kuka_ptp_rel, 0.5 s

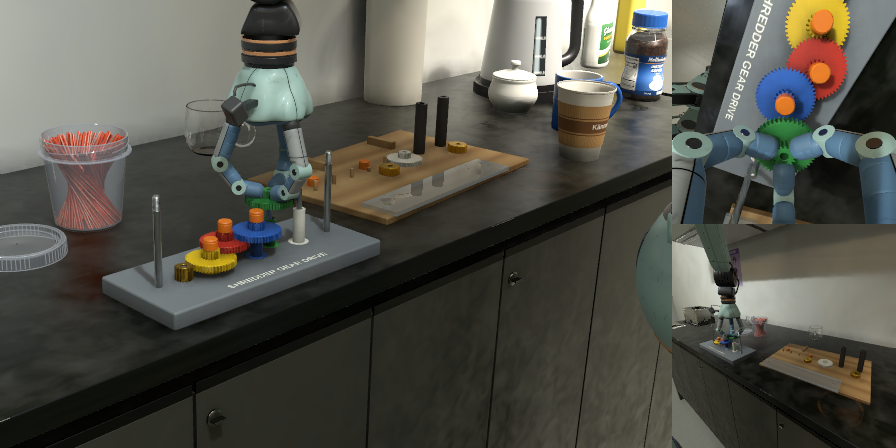R joints -43 36 99 -5 40 48, 353 359 76, -4 1 -100, 100 -3 -4, 12, tips 0 -14 132, 12 7 132, -13 7 132. Torso joints 274. Base. Camera -505 1048 447, 69 -64 -34, -67 -74 3

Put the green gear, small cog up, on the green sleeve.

PTP_REL {A1 0.15, A2 1.86, A3 -0.03, A4 -0.20, A5 -1.84, A6 0.12}
GRIP(0.0)
SET_thumb({thumb_x 0.0, thumb_y 0.9, thumb_z -1.2})
SET_middle({middle_x 0.6, middle_y -1.8, middle_z 0.4})
